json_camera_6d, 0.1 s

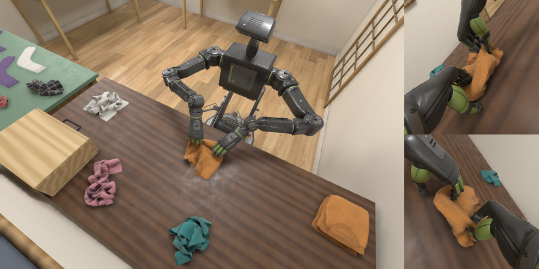R -18 35 976, -5 56 83, 6 83 -55, 2, tips 16 36 125, 22 53 126, 5 53 127, -13 47 122, -27 49 109. L 99 84 981, -23 63 74, 84 -25 47, 56, tips 15 -12 124, 21 -84 125, 4 -83 125, -13 -83 122, -28 -85 109. Base. Camera 886, 5 -56 -83
{"right": {"position": [-0.018, 0.035, 0.976], "rotation": [0.997, -0.019, 0.074, 0.057, 0.831, -0.553], "gripper": 0.002, "thumb": [0.016, 0.036, 0.125], "index": [0.022, 0.053, 0.126], "middle": [0.005, 0.053, 0.127], "ring": [-0.013, 0.047, 0.122], "little": [-0.027, 0.049, 0.109]}, "left": {"position": [0.099, 0.084, 0.981], "rotation": [-0.482, -0.738, 0.472, 0.844, -0.248, 0.475], "gripper": 0.056, "thumb": [0.015, -0.012, 0.124], "index": [0.021, -0.084, 0.125], "middle": [0.004, -0.083, 0.125], "ring": [-0.013, -0.083, 0.122], "little": [-0.028, -0.085, 0.109]}, "base": [0.000, 0.000, 0.000]}

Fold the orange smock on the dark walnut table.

{"right": {"position": [-0.018, 0.035, 0.976], "rotation": [0.997, -0.020, 0.074, 0.057, 0.831, -0.553], "gripper": 0.000, "thumb": [0.021, 0.082, 0.098], "index": [0.018, 0.025, 0.112], "middle": [0.005, 0.037, 0.118], "ring": [-0.013, 0.048, 0.122], "little": [-0.028, 0.049, 0.109]}, "left": {"position": [0.099, 0.084, 0.981], "rotation": [-0.483, -0.738, 0.472, 0.845, -0.249, 0.474], "gripper": 0.048, "thumb": [0.015, -0.016, 0.124], "index": [0.021, -0.079, 0.125], "middle": [0.004, -0.078, 0.125], "ring": [-0.013, -0.078, 0.122], "little": [-0.028, -0.080, 0.109]}, "base": [0.000, 0.000, 0.000]}
